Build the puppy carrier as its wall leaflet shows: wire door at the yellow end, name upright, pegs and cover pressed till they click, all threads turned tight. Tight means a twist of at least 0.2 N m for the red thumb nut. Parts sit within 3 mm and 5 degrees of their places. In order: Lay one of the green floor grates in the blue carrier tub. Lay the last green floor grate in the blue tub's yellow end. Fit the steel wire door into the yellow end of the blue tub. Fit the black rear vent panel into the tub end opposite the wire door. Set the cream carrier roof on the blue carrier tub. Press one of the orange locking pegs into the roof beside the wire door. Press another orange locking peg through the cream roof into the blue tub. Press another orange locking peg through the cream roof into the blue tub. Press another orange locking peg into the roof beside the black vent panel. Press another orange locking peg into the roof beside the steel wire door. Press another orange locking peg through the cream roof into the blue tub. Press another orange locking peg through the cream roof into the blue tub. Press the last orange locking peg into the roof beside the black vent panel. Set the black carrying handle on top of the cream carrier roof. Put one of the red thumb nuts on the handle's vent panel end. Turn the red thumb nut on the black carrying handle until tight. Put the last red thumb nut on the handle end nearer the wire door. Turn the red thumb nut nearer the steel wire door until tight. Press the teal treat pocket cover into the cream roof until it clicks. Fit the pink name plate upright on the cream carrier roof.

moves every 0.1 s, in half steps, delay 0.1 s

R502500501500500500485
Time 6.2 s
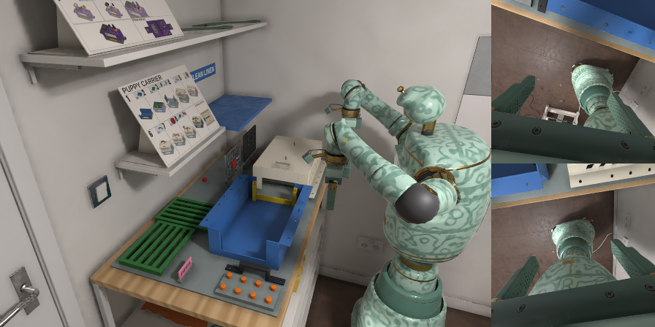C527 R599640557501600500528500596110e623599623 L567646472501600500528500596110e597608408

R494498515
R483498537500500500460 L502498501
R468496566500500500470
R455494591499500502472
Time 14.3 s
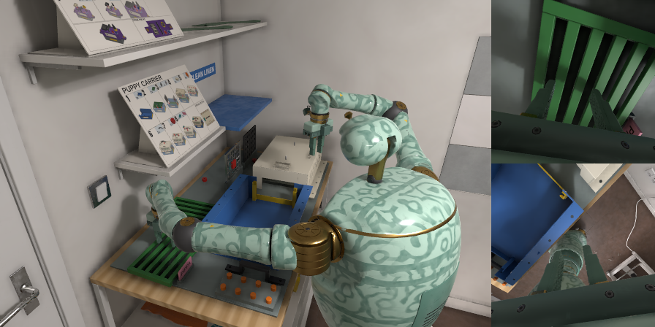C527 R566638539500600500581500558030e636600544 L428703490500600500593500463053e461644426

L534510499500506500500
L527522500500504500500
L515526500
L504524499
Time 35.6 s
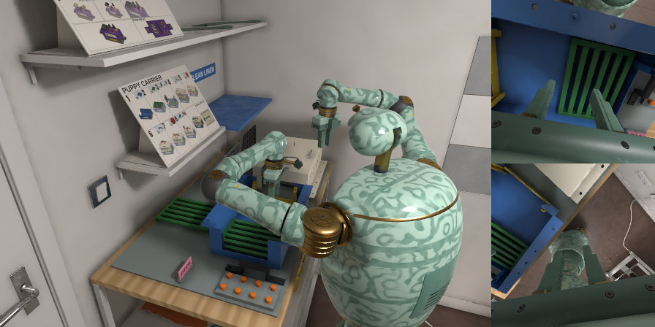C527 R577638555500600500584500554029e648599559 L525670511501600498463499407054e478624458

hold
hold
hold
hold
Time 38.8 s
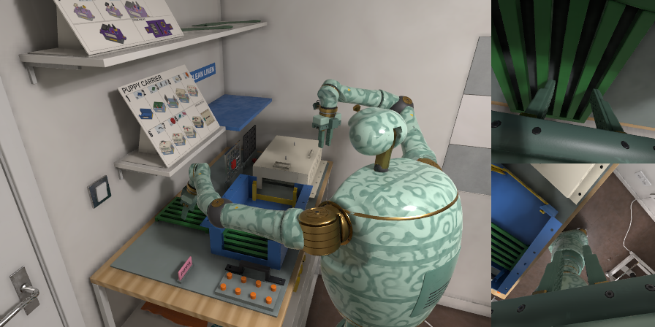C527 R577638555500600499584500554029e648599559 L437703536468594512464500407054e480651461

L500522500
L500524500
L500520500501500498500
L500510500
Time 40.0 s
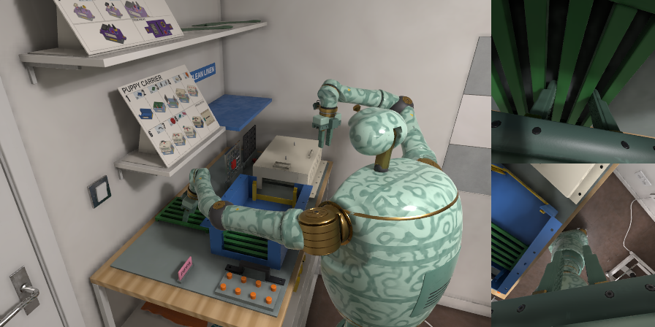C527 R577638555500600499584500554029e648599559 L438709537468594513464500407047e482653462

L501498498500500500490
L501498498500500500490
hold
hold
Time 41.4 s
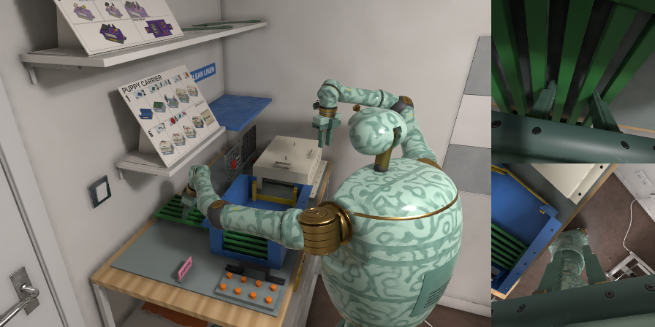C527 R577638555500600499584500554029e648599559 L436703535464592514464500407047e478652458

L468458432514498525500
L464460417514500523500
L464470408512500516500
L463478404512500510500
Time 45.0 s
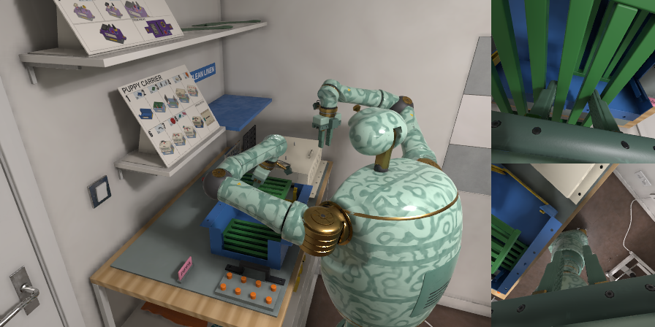C527 R577638555500600499584500554029e648599559 L511671526467594512466500406047e482624464

L554518543
L536512527
L516504511
L504500501501500498500
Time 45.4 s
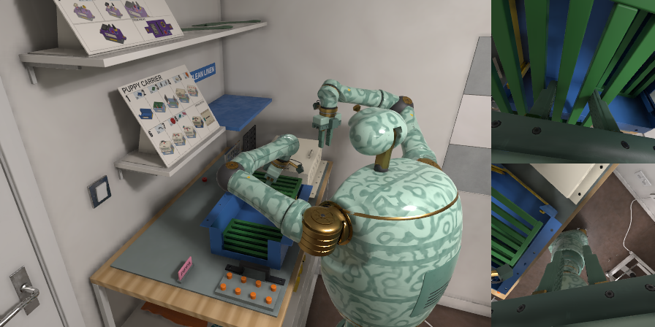C527 R577638555500600499584500554029e648599559 L519674532468594512465500406047e488625472

hold
hold
L502514501e498520501
L502534501500502500500
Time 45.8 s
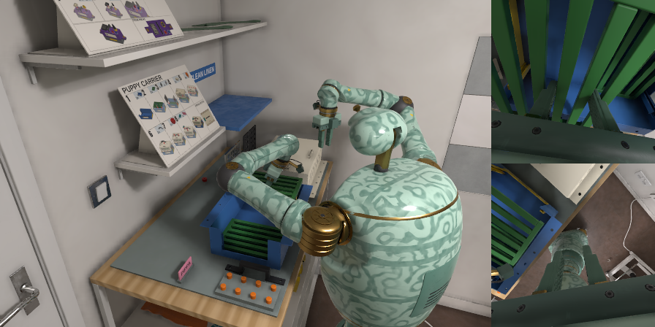C527 R577638555500600499584500554029e648599559 L519675532468594512465500406047e488627472

L502550501
L502560499
L502566499
L501566498
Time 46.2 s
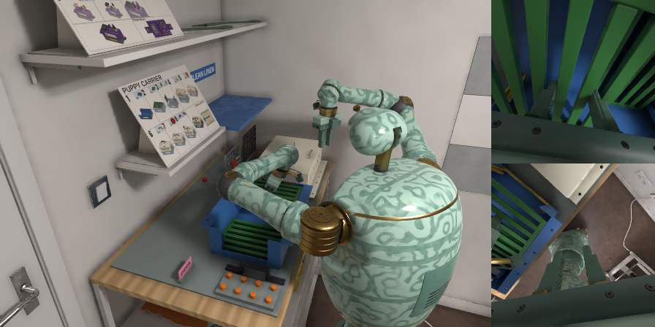C527 R577638555500600499584500554029e648599559 L520688533468594512465500406047e488636473

L501564498
L501562498
L501556498
L501548498
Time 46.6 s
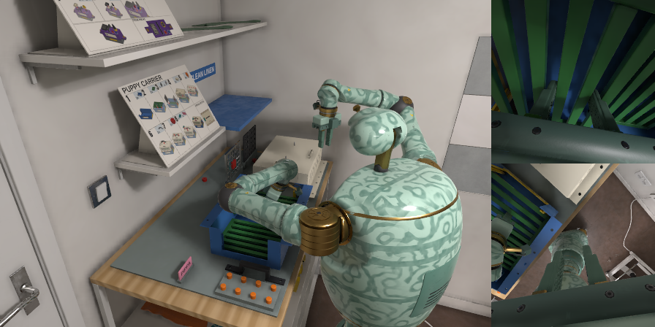C527 R577638555500600499584500554029e648599559 L520702533469594512465500406047e488646473

L501534498
L502522499e503524497
hold
L501502498
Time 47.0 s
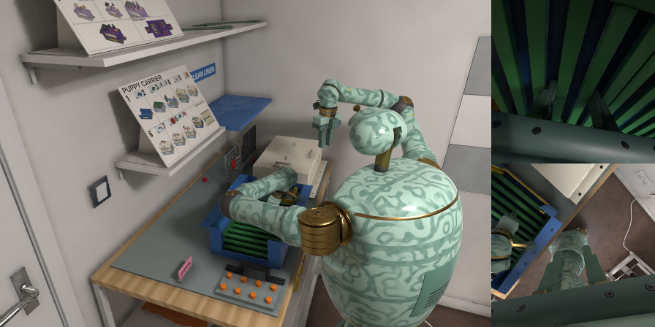C527 R577638555500600499584500554029e648599559 L520708533469594512465500406047e489651472

hold
hold
L500500500
L498502501500500500510
L500502500500500500507
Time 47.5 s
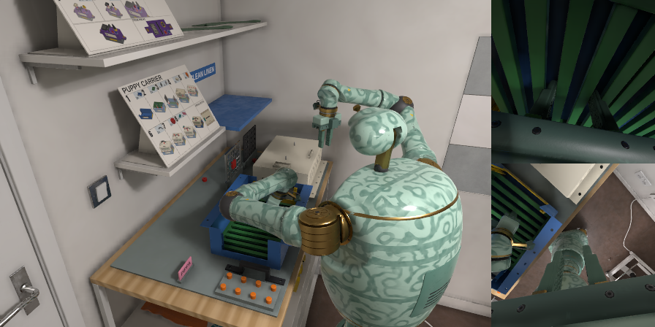C527 R577638555500600499584500554029e648599559 L519708533469594512464500407057e489652472

hold
hold
L500496500
L500480500
L501458498
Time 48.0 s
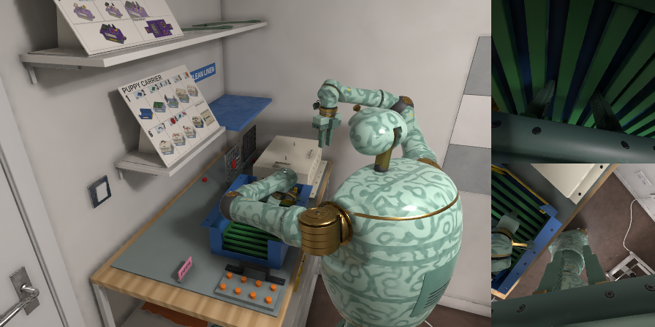C527 R577638555500600499584500554029e648599559 L519708533469594512464500407054e489651472

L501428498
L500406500
L500396500
L500396500
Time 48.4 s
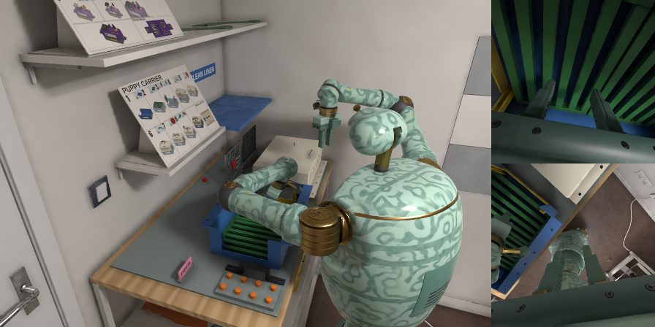C527 R577638555500600499584500554029e648599559 L519691533469594512464500407054e487637473

L500406500
L502418499
L502440499
L500460500
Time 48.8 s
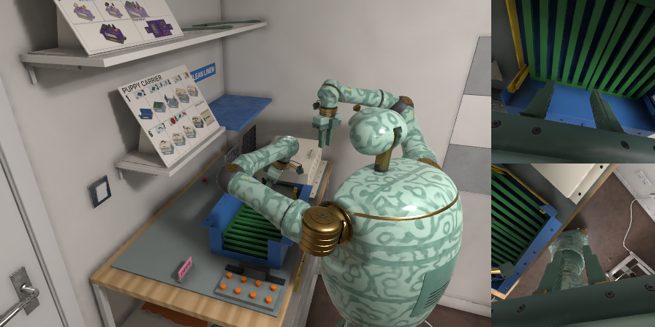C527 R577638555500600499584500554029e648599559 L520672533468594512464500407054e488623472

L500482500
L500494500
hold
hold
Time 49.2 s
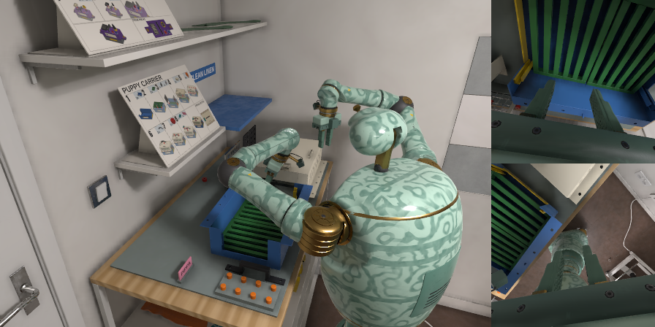C527 R577638555500600499584500554029e648599559 L519668533468594512465500407054e489621472

hold
hold
L501500498
L501502498
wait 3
R501494498 L501492498e501486496
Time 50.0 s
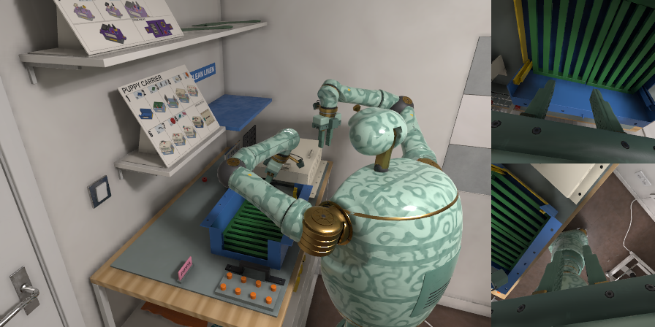C527 R577638555500600499584500554029e648599559 L519669533468594512465500406054e489622472

R501478496e505472491 L501478498502500501500e507450490
R503464497e507454483 L501464498e515424486
R503462497e504452485 L503460497e517426486
R500474500e501466490 L501474498e513446491
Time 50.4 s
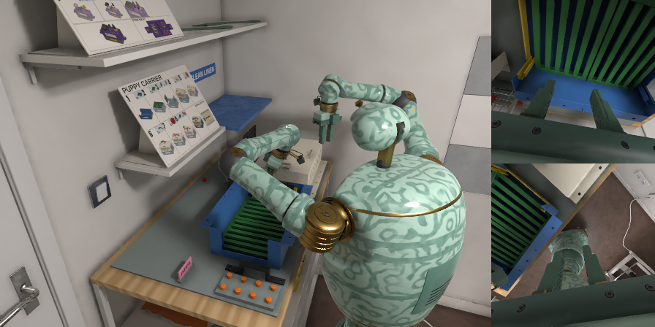C527 R578631555500600500584500554029e649591556 L520662532468594512465500406054e491608469

Re499484496 Le507470496
L499502502
R500500500
hold
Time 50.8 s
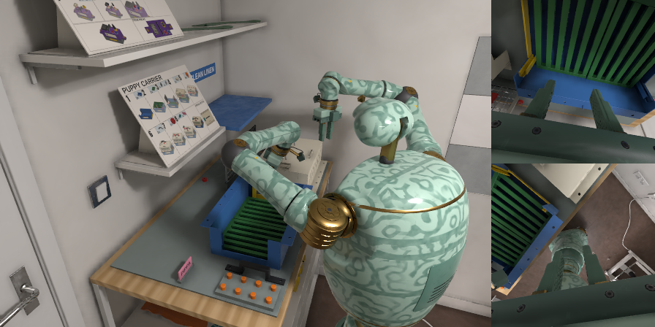C527 R577631555500600499584500554029e649589555 L519662533468594512465500406054e492605469

L501496498
B500499498
B504496489
B509489474
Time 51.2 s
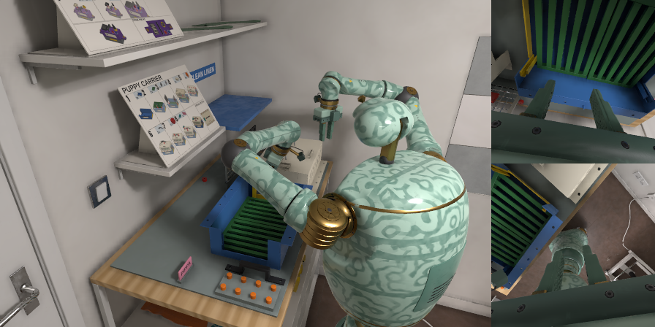C527 R579630556500600500585500553029e650589556 L520661534468594513463501407054e493605471

B514483460
B516479451
R503500503 B516479450
B514482458
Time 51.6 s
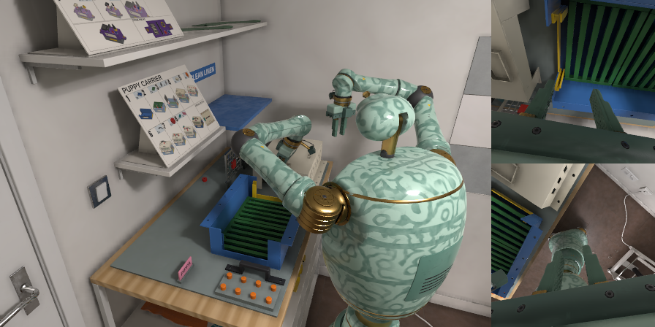C527 R599631570500600499591500541029e669589558 L538661556470594517451500413054e501605496

L498498493500500500500 B510488471
B505495487
hold
hold
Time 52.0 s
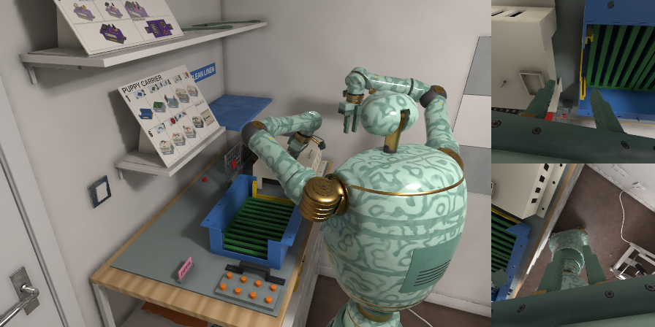C527 R607631573500600499593500536029e676589559 L545661563471594518446500416054e506605506

hold
hold
hold
hold
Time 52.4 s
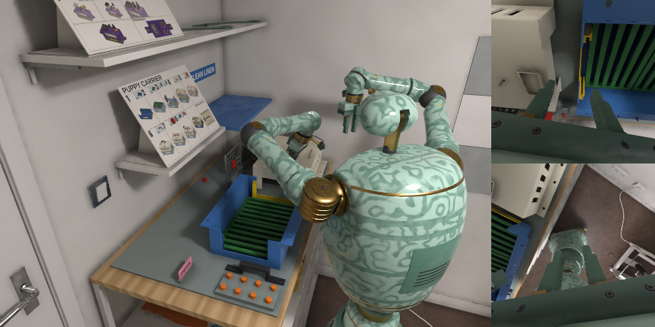C527 R606631573500600499593500536029e676589559 L545661563471594518447500416054e506605506

hold
L500500500
L501502504506494495500
L499506512514484489500
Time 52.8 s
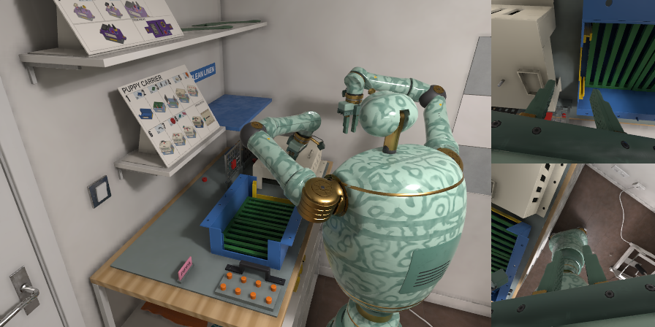C527 R606631573500600499593500536029e676589559 L545662563472594519448502415054e505605506

L494510521522472481500
L491512531529462471500
L486512542538454463500
L481510551544446455500
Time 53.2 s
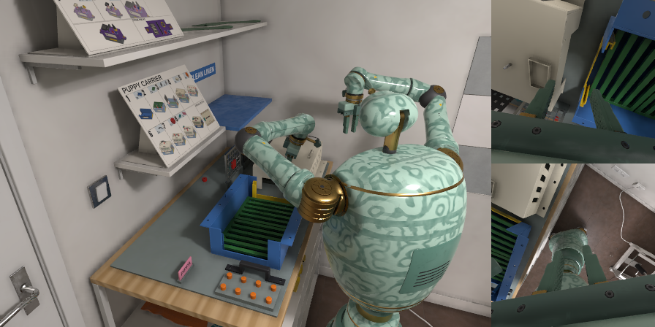C527 R606630573500600499593500536029e676589559 L543664570484593533476529407054e499611503

L476504555549442446500
L469494556551440438500
L459482555553442432500e447554447
L451472548554446428500e449554439
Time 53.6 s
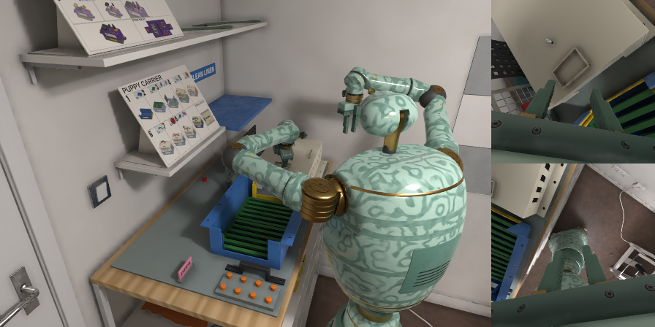C527 R606631573500600499593500536029e676589559 L537663583502578562536558427054e488622494

L448462537555452424500e451556432
L444454521555460424500e453554424
L444450505552472428500e459548419
L452450486544484436500e467544420
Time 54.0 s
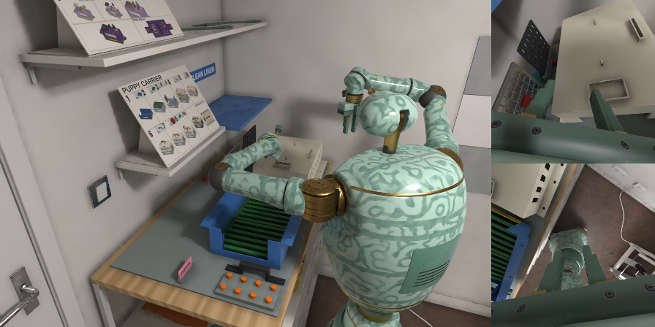C527 R606631573500600499593500536029e676589559 L525654588514543589583544466054e478633478

L460452472538494440500e473534421
L470460460532502449500e478526425
L480470455525508457500e485520431
L489478453518512466500e489516438
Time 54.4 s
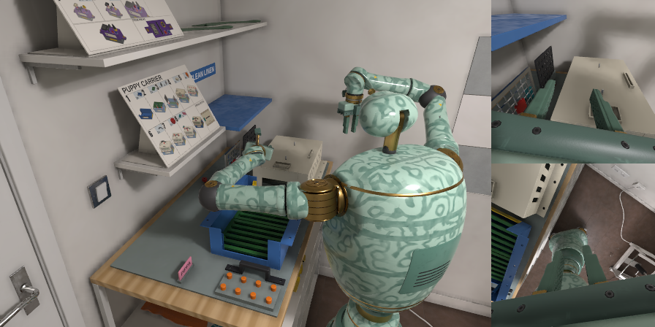C527 R606630573500600499593500536029e676589559 L518646581525514596595514473054e473639462

L496486455512514474500e492512448
L499494462508514481500e495506459
L500496471504510487500
L503498482502506492500
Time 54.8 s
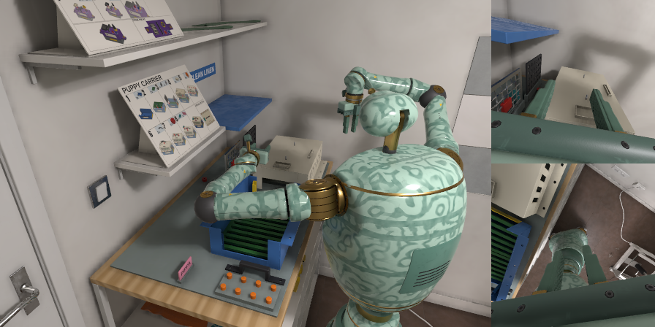C527 R606630573500600499593500536029e676589559 L517644572535504594594501465054e472640453

L502498492
hold
hold
hold
L479506508498502501481
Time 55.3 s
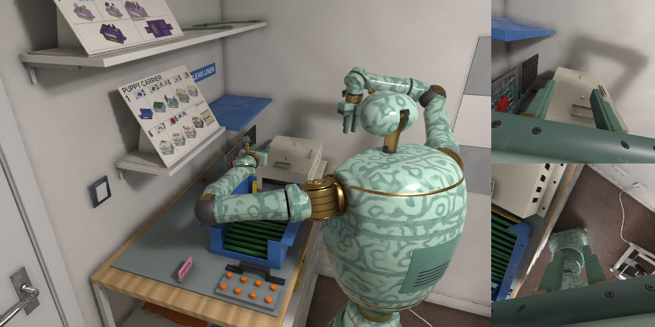C527 R606631573500600499593500536029e676589559 L517644571536503593593500464054e472641452

L455514518496504501500
L428522527494504500500
L407528533493504502500
L403530534493504502500
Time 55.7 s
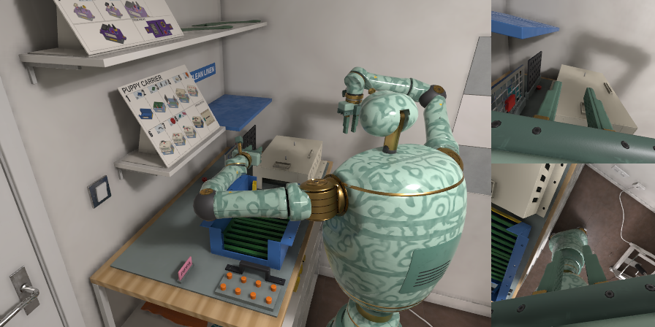C527 R606630573500600499593500536029e676589559 L505648576538506592592499462035e471635455

L409532532496504501500
L418538530
L423546528500498500500
L430558525504494501500
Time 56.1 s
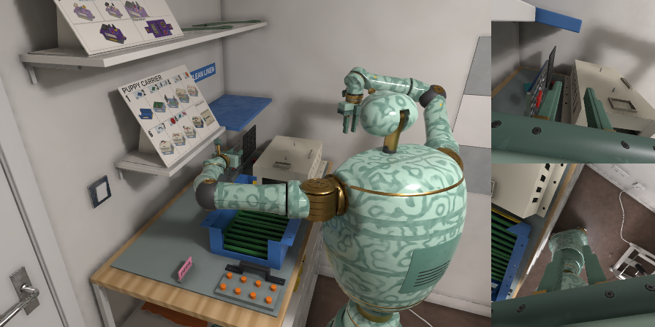C527 R606630573500600499593500536029e676589559 L486656584541509591591499459035e473636465

L439562522506492500500
L454554516507494498500
L470536510505494497500
L486518504
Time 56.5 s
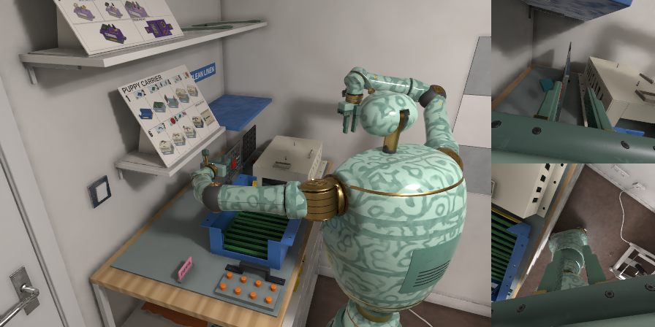C527 R606631573500600499593500536029e676589559 L474668588538505593593500462035e477644472

L498506501502498501500
L500498500
hold
hold
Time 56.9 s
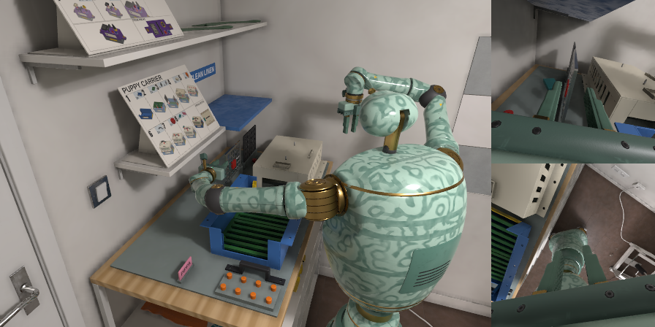C527 R606630573500600499593500536029e676589559 L473669589536504593593500464035e477645472

hold
hold
L502496501
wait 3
L505500510
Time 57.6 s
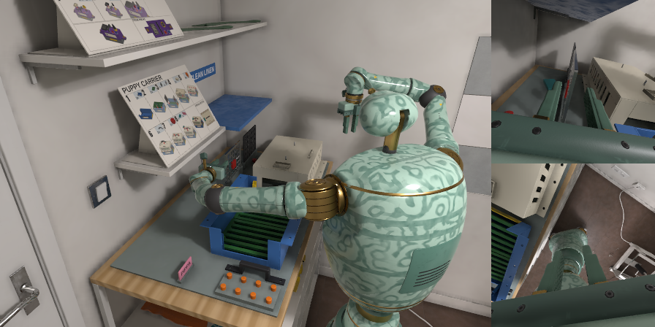C527 R606630573500600499593500536029e676589559 L473669589536504593593500464035e477645472

L510500524
L515500534
L518500539
L517500540
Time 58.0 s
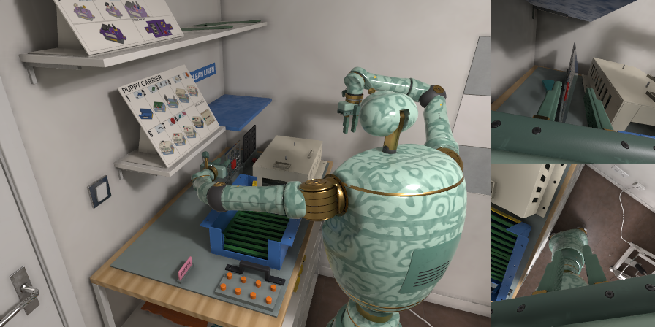C527 R606631573500600499593500536029e676589559 L475669595536504593593500464035e480646479

L516500538
L512500531
L507500519
L505498510
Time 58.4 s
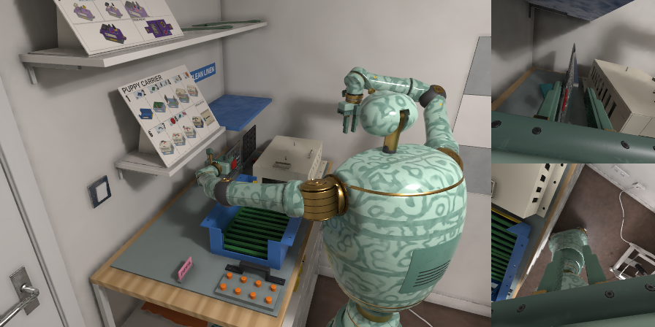C527 R606631573500600499593500536029e676589559 L478669602536503593593500464035e485647487

L503498505
hold
hold
L501500498500500500465
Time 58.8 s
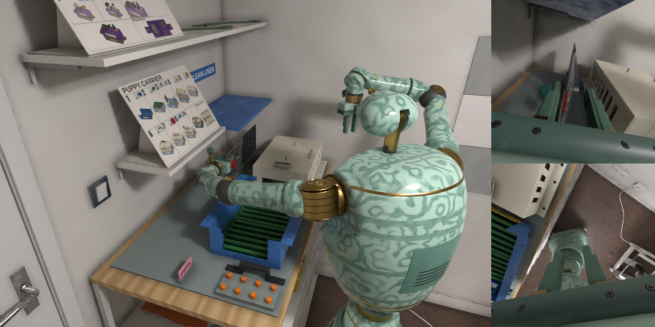C527 R606630573500600499593500536029e676589559 L479669603536504593593500464035e485647487

hold
hold
hold
hold
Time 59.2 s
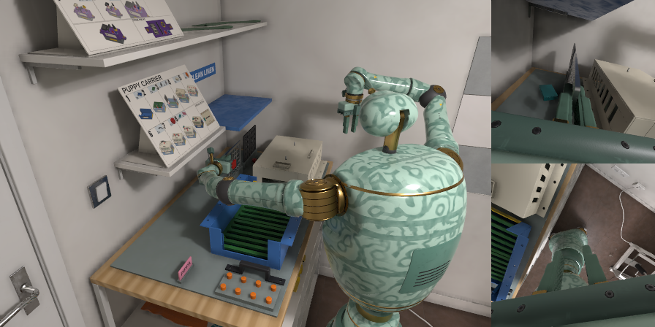C527 R606630573500600499593500536029e676589559 L479669603536504593593500464006e485647487

hold
L501480498
L500460500
L500444500
L505442497
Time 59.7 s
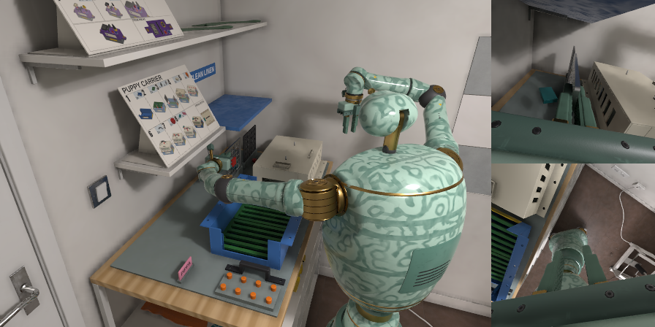C527 R606630573500600499593500536029e676589559 L479663603536505593593500464006e483643486

L526448489504498499500
L550456479506496500500
L566460473508496500500
L573456471508498502500
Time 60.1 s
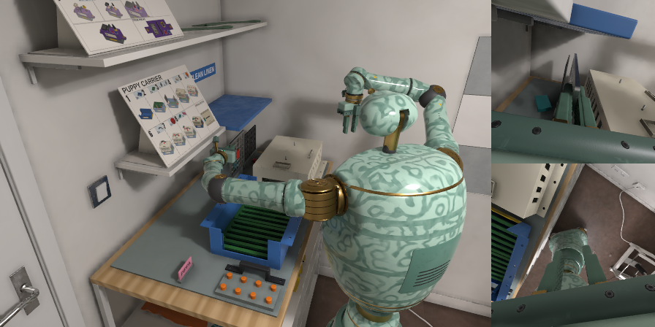C527 R606630573500600499593500536029e676589559 L488653600533502594594502467006e478640476

L568450474507500504500
L561440478507500504500
L551428482507500506500
L547420482505502506500
